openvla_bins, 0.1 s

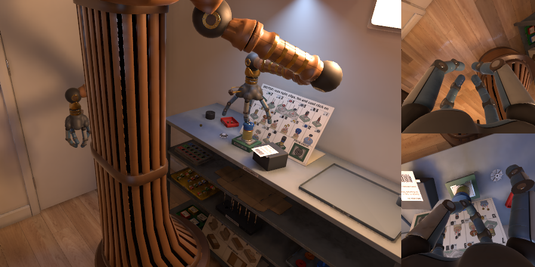R 230 -82 1581, -6 89 45, 31 -42 85, 0, tips 0 -9 180, 115 0 177, 1 5 177, -115 0 177. L -676 54 1766, -5 89 45, 63 -32 71, 30, tips 0 25 179, 24 0 179, 0 -25 179, -25 0 179. Base. Camera 1589, 5 -89 -45

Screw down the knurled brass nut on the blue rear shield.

128 128 128 126 164 146 0 128 128 128 128 128 128 128 128 128 128 128 128 128 128 128 128 128 128 39 128 128 128 128 128 128 128 128 128 128 128 128 128 128 128
